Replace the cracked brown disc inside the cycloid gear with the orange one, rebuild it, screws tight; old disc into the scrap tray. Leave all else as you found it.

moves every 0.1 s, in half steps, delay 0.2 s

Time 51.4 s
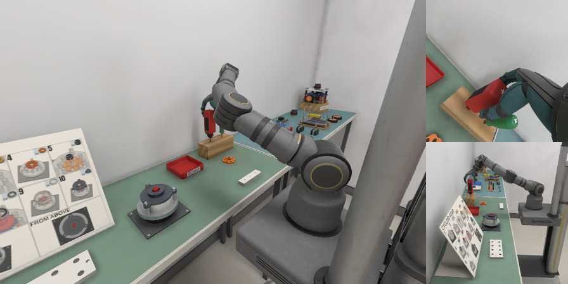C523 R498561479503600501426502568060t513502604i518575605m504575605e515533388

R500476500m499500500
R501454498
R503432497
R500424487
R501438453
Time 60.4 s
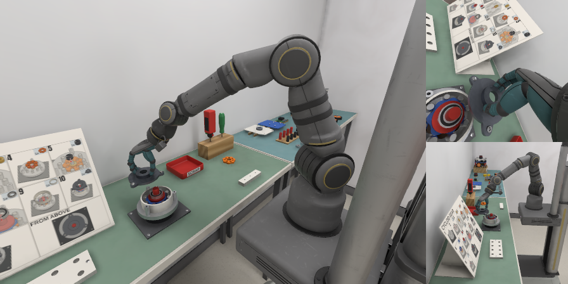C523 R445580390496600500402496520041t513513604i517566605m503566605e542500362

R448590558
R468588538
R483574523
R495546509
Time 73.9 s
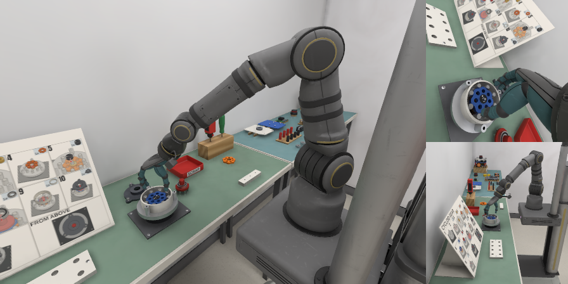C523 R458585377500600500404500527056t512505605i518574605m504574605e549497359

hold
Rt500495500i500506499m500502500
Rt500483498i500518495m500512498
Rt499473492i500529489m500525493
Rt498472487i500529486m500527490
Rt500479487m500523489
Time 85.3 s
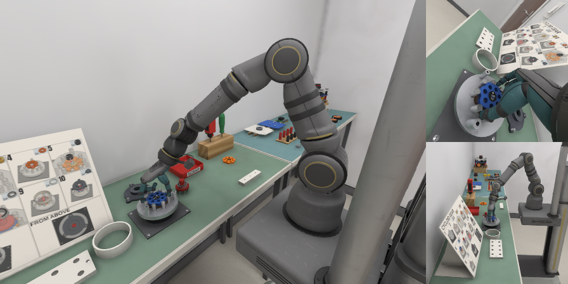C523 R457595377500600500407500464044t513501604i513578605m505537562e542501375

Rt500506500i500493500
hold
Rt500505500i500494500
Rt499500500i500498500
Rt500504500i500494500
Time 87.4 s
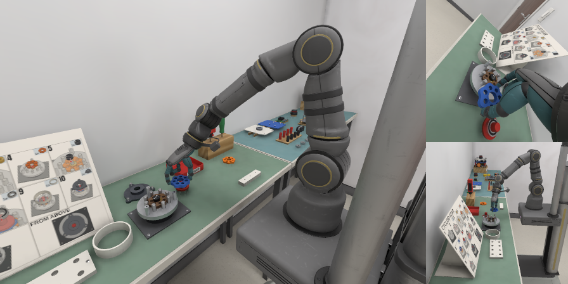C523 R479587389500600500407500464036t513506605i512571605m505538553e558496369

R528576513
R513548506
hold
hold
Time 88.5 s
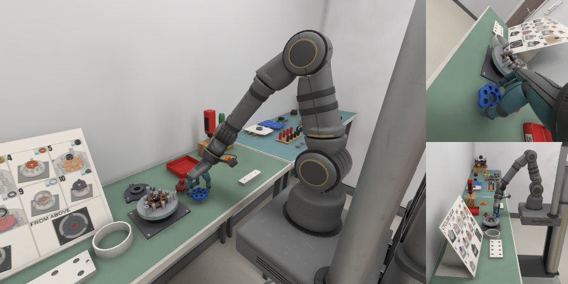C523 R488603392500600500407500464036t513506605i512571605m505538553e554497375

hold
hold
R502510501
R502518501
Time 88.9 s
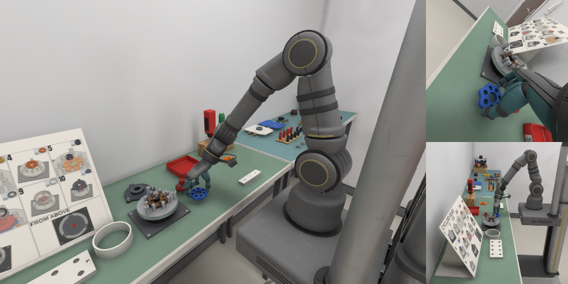C523 R487602392500600500407500464036t512506605i512571605m505538553e554497375

R502526501
R502526501
R501522498e485506508
R500514500t501509500i501490500e487504502
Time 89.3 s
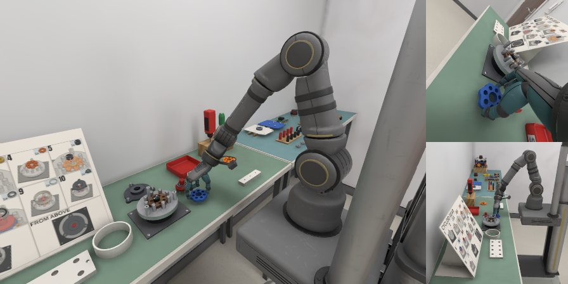C523 R488606392500600500407500464036t512506605i512571605m505538553e552499377

Rt500503500i500497500
Rt500499500i500501500
Rt500499500i500501500
Rt500498500i500502500
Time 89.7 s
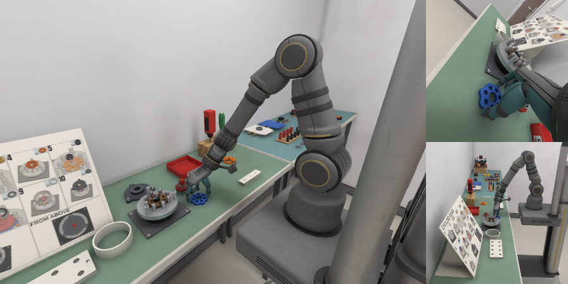C523 R488608392500600500407500464037t512505605i513572605m505538553e550499378

Rt500498500i500502500
Rt500495500i500506500m500500501
Rt501496500i500505500m500499504
Rt501498500i500503500m500500505
Rm500500505
R502496501m500500506
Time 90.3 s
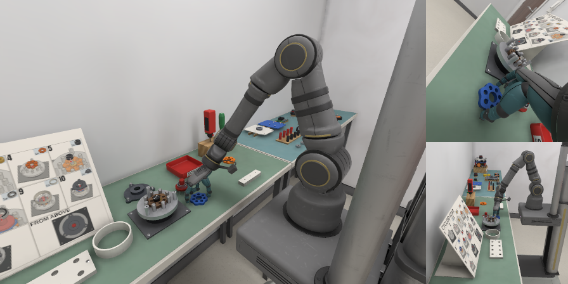C523 R488608392500600500407500464045t512500605i512578605m505537556e550499378

R502480501499502502500t500505501i500495501m500499504
R500462500499506502500t500502500i500498500
R497442500500514500500
R493432499500520500500t500504500i500496500m500500499
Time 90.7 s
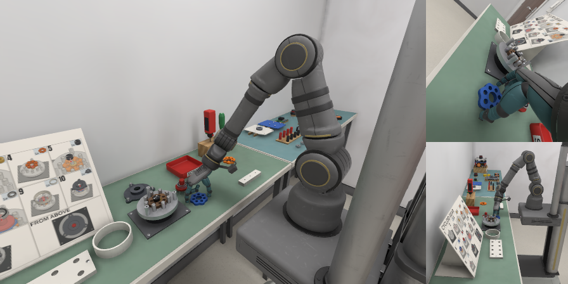C523 R488607392500600500407500465043t513501605i512578606m505537562e551499377

R484428497500526500500t500502500i500498500m500500501
R475430492500530500500t500501500m500500501
R460438485500532500500t500505500i500495500m500500499
R449450480500534500500t500502500i500497500m501500500
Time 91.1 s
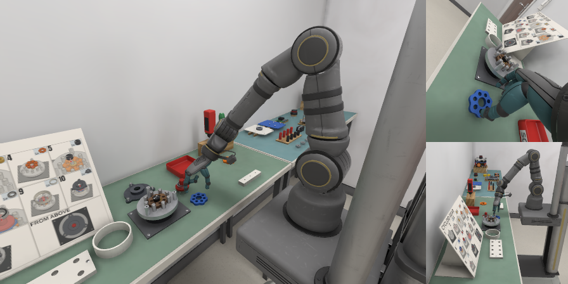C523 R486595392500600500403500476038t513505605i512574606m505536562e560495368

R440464475500536500500t500502500i500497500m501500500
R435478471500538500500t500502500i500497500m500500501
R435488465500538500500
R436496464499538502500t500504500i500496500
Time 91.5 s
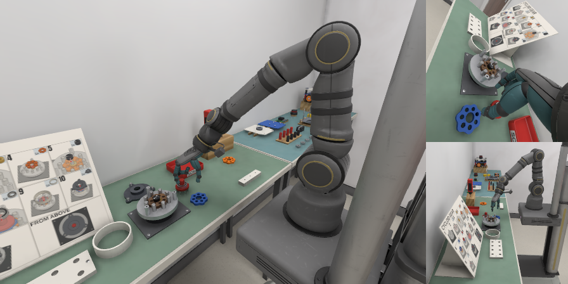C523 R478587388501600500400501496033t512507605i512570606m506536562e561495365

R437498462499538502500i500495500
R440502465499538502500t500504500i500495500
R444504468499538502500t500504500i500495500
R448508471500538503500t500504500
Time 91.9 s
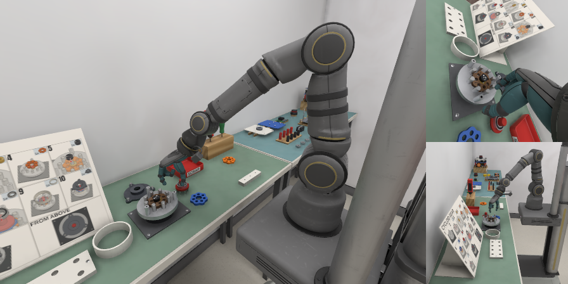C523 R468587383501600500401501515028t513511605i512566606m505536563e557496366

R457508479500532503500t500504500e457510476
R474506488502522501500t500502499i500497499e473508479
R487502497502510501500t501506499i501493499m500500499
Rt500502500i500500499m500501500
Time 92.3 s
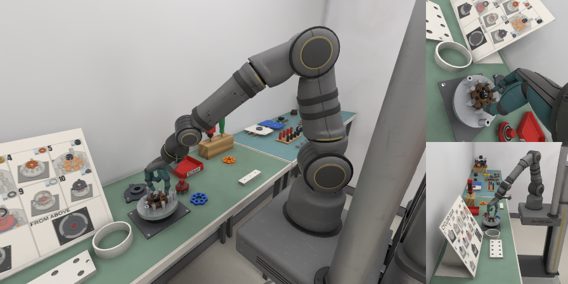C523 R458588377501600499407501537021t513516605i513561606m505536563e548498363

R500498503i500502500m500501500
Rm500500501
hold
hold
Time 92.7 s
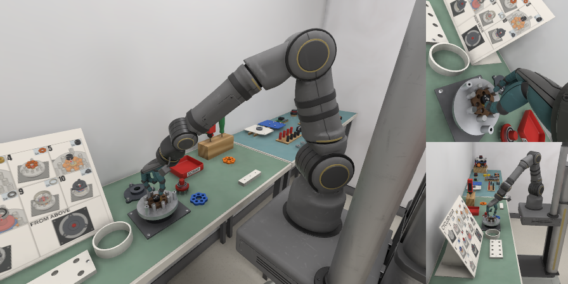C523 R457588377500600500408500540018t513518605i513560605m505537563e548498362

R503500503
Rm500500499
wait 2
R502510501
R502520501
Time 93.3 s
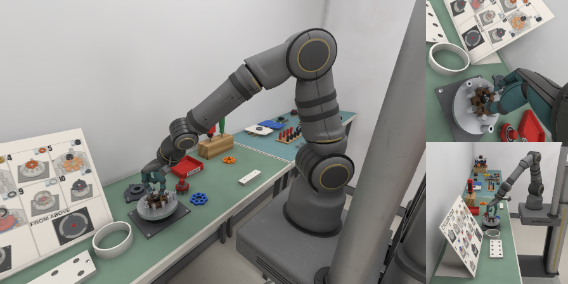C523 R458588377500600500408500540018t513518605i513560605m505537562e548498362

R502530501
R500532500
R500524500
R500514503
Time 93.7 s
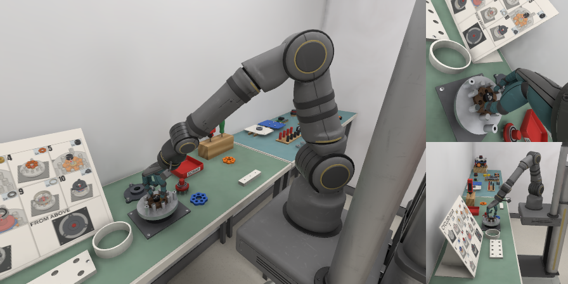C523 R458593377500600500408500540018t513518605i513560605m505537562e545499362

hold
hold
hold
Rt500504500i500498500
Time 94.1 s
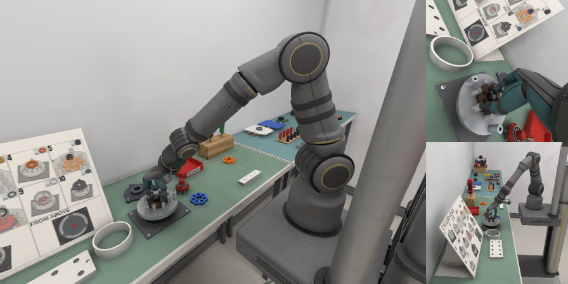C523 R458594377500600500408500540018t513518605i513560605m505537562e544499361

Rt500506500i500496500
hold
Rt500505500i500496500
Rt500504500i500496500
Rt500505500i500496500
Rt500502499i500498499
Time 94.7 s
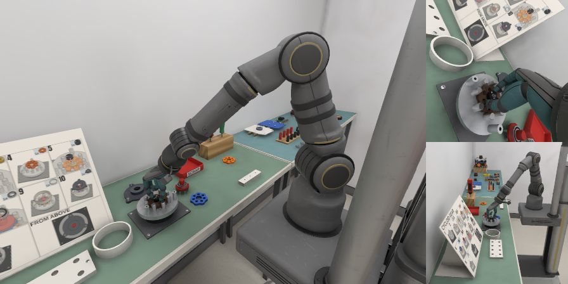C523 R458594377500600500408500540009t513524605i513556605m505537562e544499361

Rt500506498i500495498m500500499
Rt500510496i501491497m500500497
Rt501511497i502490498
Rm500500497
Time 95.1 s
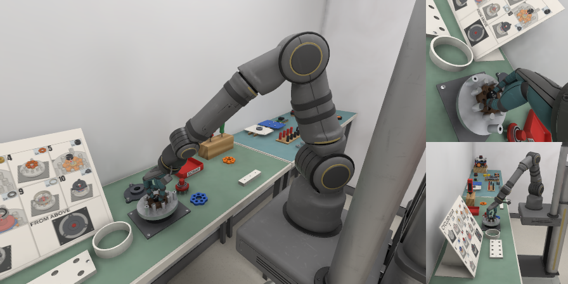C523 R458594377500600500408500540007t513526604i513555605m505537561e544499361

R500492500t501508498i501492498m500500497
R500484500t501504499i500495499
R500472500t501503499i500497499m500500497
R501466498
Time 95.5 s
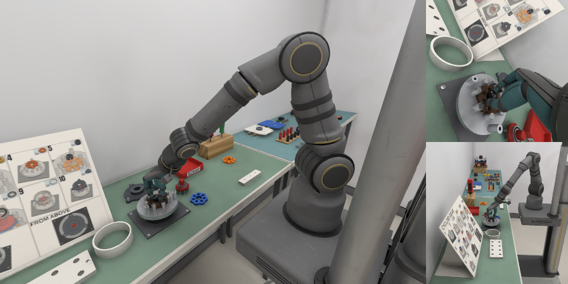C523 R458594377500600500408500540007t513526604i513555605m505537558e544499361

R506464487m500500499
R513468469t500504499
R525474440
R536482415
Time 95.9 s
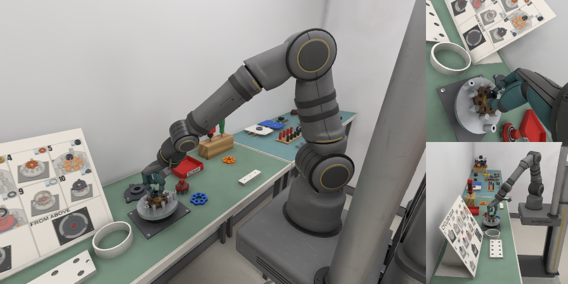C523 R458588374500600500408500540008t513525604i513555605m505537555e549498362

R540500400
R540522398
R533554409
R525576427i500495499m500500501
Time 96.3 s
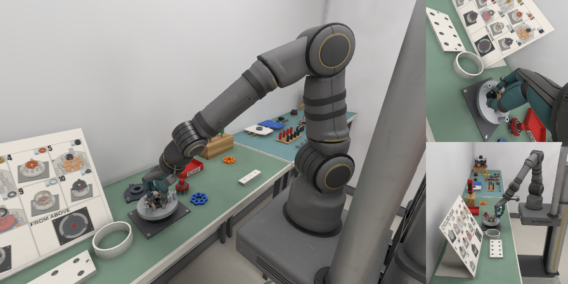C523 R464587359500600500408500540008t513525604i513555605m505537555e554496359

R518580455t500506499i500494499
R509568477t500504499i500495499m500500499
R504542493i501496499m500500499
R503520500
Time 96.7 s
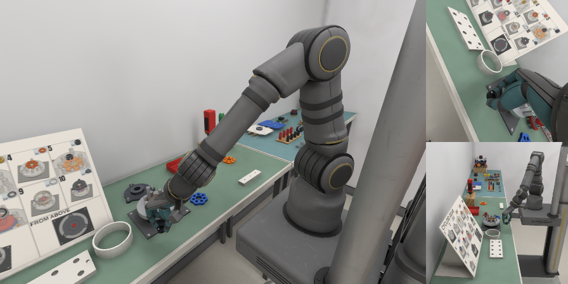C523 R468600349500600501408500539008t513526604i512555605m506537556e548498355

Rm500500501
R502500501
hold
hold
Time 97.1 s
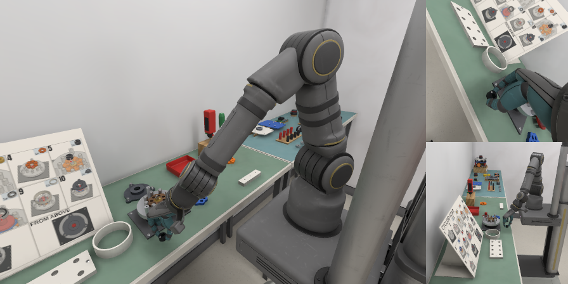C523 R468602349500600500408500540008t513525604i513555605m506537556e546499354

hold
R500508503
R502518504499500502500
R502526504
R503528503
R502522504
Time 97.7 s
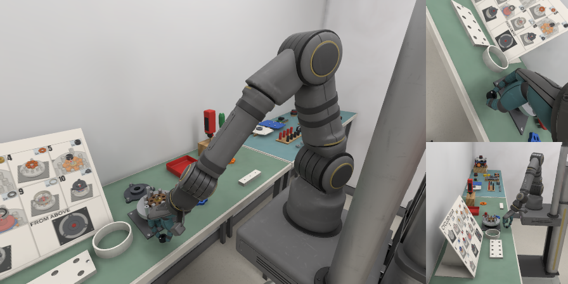C523 R468605349500600500408500540008t513525604i513555605m506537556e545500354

R500514503t500503499i500497499
R500506503t500501500i500499500
Rt500499500i500501500
R502500501t500499500i500501500
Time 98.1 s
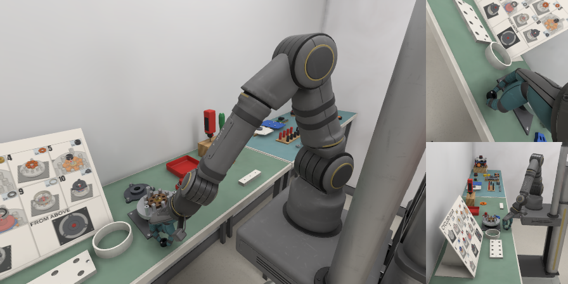C523 R468608349500600500408500540009t513525604i513556605m506537556e542501352

Rt500498500i500502500
Rt500497500i500503500
Rt500496500i500504500
Ri500504500
hold
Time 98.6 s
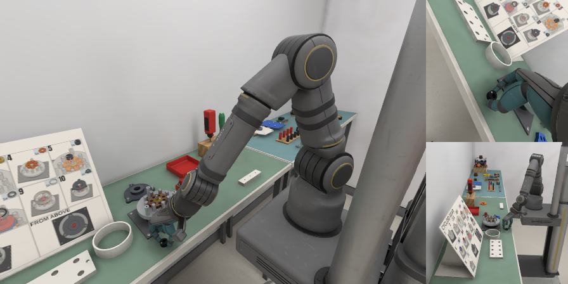C523 R468608349500600500408500540012t513522604i513558605m506537556e542501352

Ri500501500
R500496503500502500500
R500482503500506500500
R500466503500512500500t500496500i500502500m500500501
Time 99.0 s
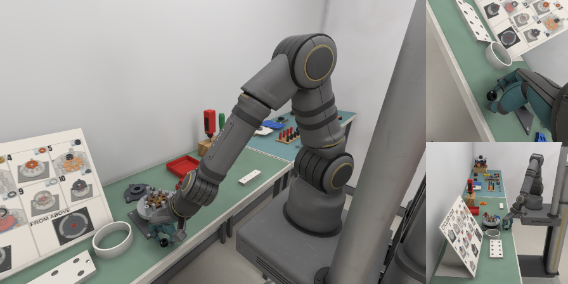C523 R468608349500600500408500540016t512520604i513561605m506537556e542501352

R499452504500524500500m500500504
R499448504500534500500t500496500i500502500m500500505
R498448506500542500500t500497500i500502500
R501448508500546500500t501497500i500503500m500500503
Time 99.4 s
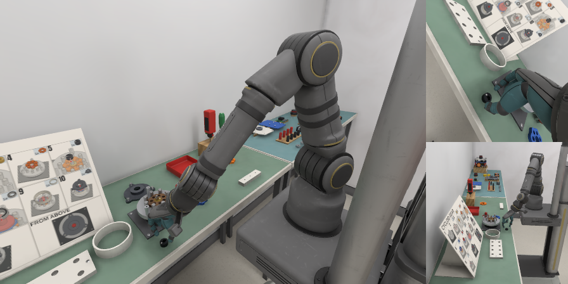C523 R468601349499600500414500550020t512517604i513563605m506537559e546499354

R498448512500548500500t501496500i500503500
R497450516500548500500t500497500
R495454522500548500500t500497500i500503500
R494458526500546500500t500497500
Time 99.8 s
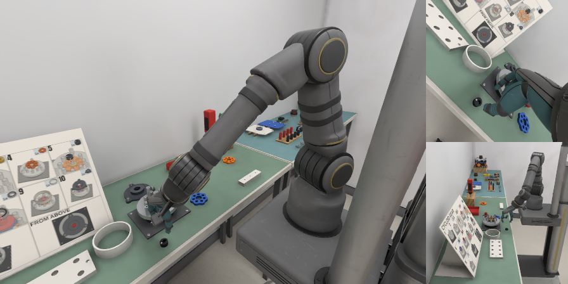C523 R468593351499600500430499572025t513513604i513566605m506537562e548498354

R491462532500546500500t500497500i500503500
R489468538500546500500
R488474542500548500500t500497500i500503500
R486482544500548500500
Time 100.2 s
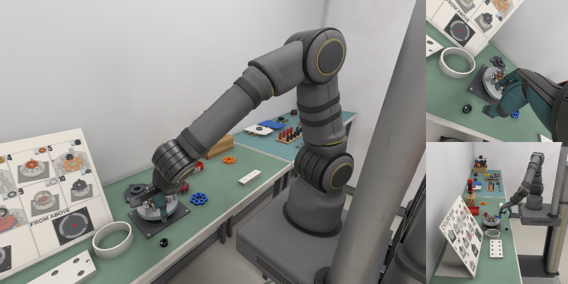C523 R466586355499600500452500588030t513510604i513569605m506537562e546499354

R485486545500548500500t500497500i500503500
R485492545501546498500
R485496548500546500500t500497500i500503500
R484502547500546500500t500498500i500501500
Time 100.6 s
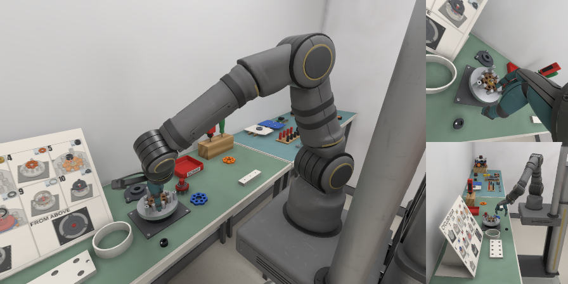C523 R464584362499600500476500597034t513507604i513571605m506537562e542501353

R485506545500548500500t500496500i500503500
R485510545500548500500t500498500i500502500
R486512544500546500500t500496500i500504500
R486516544500546500500t500498500i500502500
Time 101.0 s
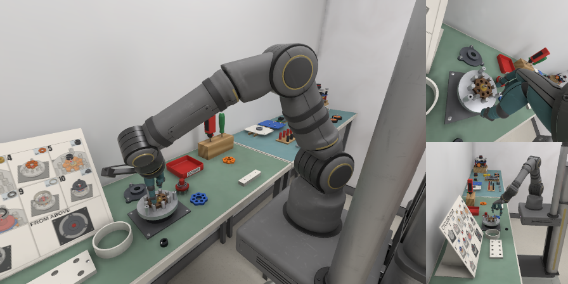C523 R461584370500600500507500600039t512504604i513575605m506537562e533505353

R487518539500544500500t500497500i500503500
R489518535500540500500
R493512523500526500500
R497506513500514500500
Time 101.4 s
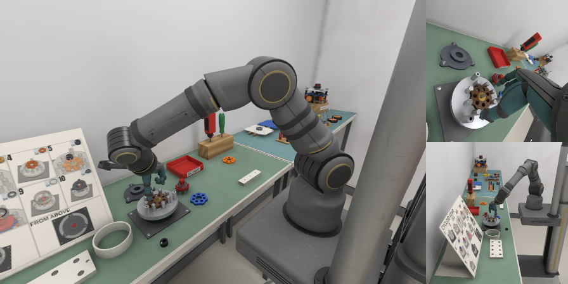C523 R459587377500600500533500595044t513501604i513578605m506537562e526511354

hold
hold
hold
R500508500
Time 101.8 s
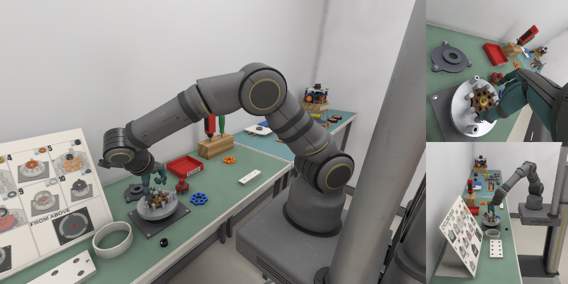C523 R458588378500600500538500592045t513500604i513578605m506537562e524513354

R500518500
R500528500
R502532501
R502534501
R502532501
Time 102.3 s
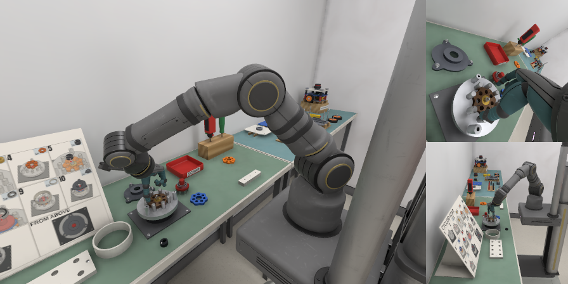C523 R458591378500600500538500592045t513500604i513578605m506537562e523514354

R502524501
R502514501
hold
hold
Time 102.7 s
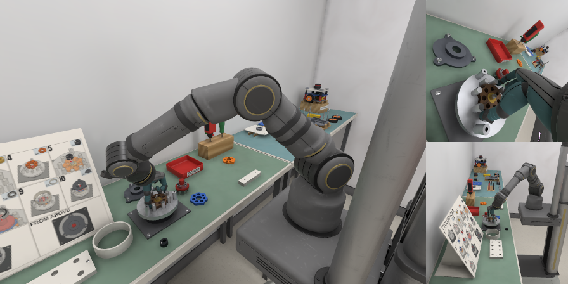C523 R458597378500600500538500592045t513500604i513578605m506537562e521515353

Rt500504500i500496500
Rt500506500i500494500
Ri500494500
Rt500505500i500494500
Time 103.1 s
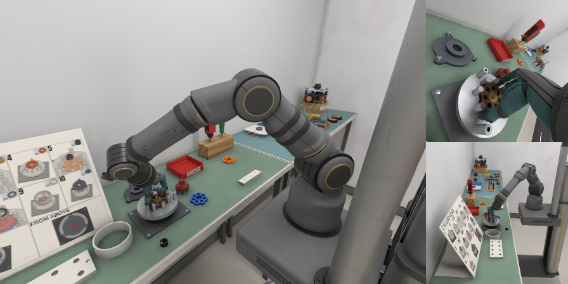C523 R458597378500600500538500592040t513503604i513575605m506537562e521515353

Rt500500501i500499500
Rt500504500i500495500
Rt501508500i501491500m500500497
Rt501512500i501488500
hold
R500492503t501511499i501488499m500500497
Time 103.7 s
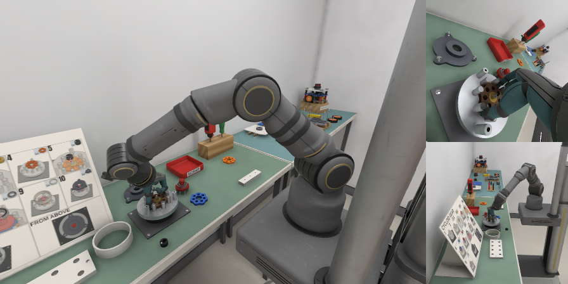C523 R458597378500600500538500592036t513506605i513572605m506537561e521515353

R500482503
R500466503m500500497
R502456504m500500497
R504456514
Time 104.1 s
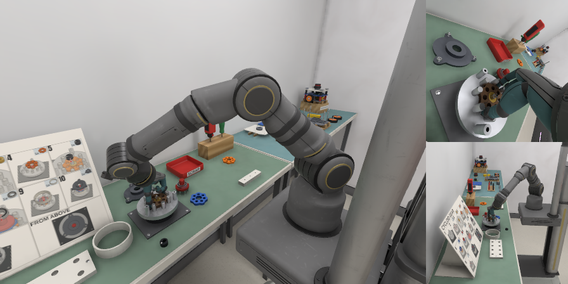C523 R458595378500600500538500592035t512506604i513571605m506537557e522514354

R507462532
R515470568t500512500m500500498
R522478600500498500500
R527488623
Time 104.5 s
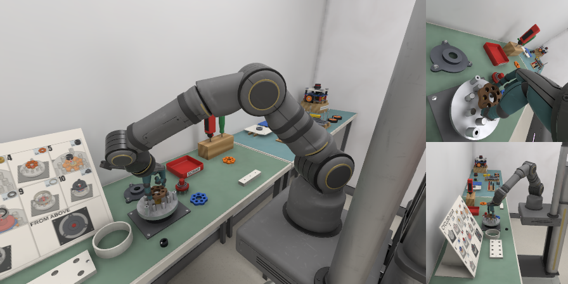C523 R459589380500600500538500592035t513506604i513571605m506537555e524512355

R528496634
R528506637500496500500
R527514638500494500500
R527522638500494500500
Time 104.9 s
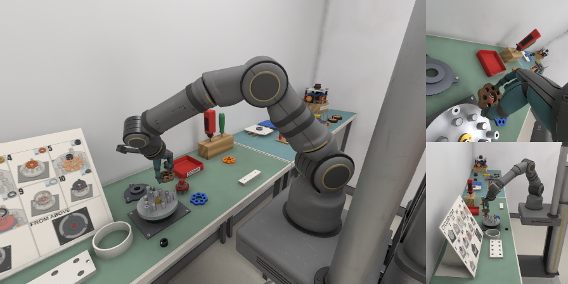C523 R462587398500600500537500593035t513506605i513571605m506537553e527510360

R525528637500492500500
R523534636500492500500
R523536630502490501500
R520534612502490501500
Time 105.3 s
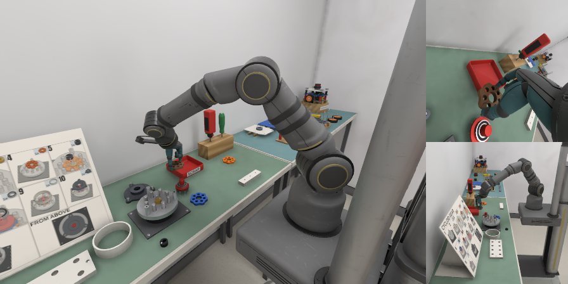C523 R467591424500600500534500594035t512506605i513571605m506537553e525511370

R517530585
R510520550
hold
R502502507
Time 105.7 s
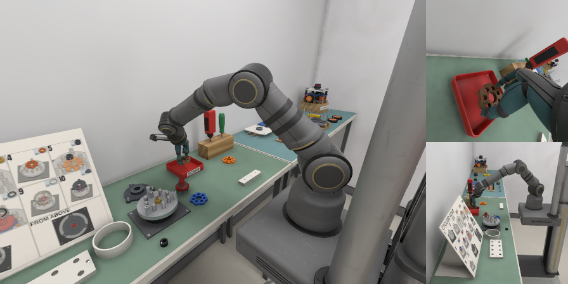C523 R470596442500600500529500596035t512506605i513571605m506537553e523515377

hold
hold
R500498500499498502500
Rt502512500i500489500m500501499
hold
